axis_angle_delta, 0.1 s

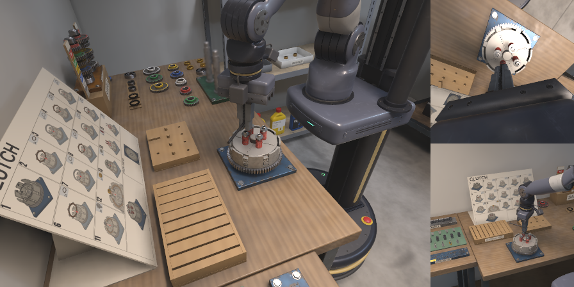R 440 182 1005, 0 0 -100, -67 74 0, 4. Base. Camera 635 631 1344, -20 -75 -63, -95 31 -8

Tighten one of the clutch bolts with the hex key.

position: 0.1 0.1 1.7; rotation: 0.01 -0.01 1.00 24.5; gripper: 0.0
base: 0.0 0.0 0.0
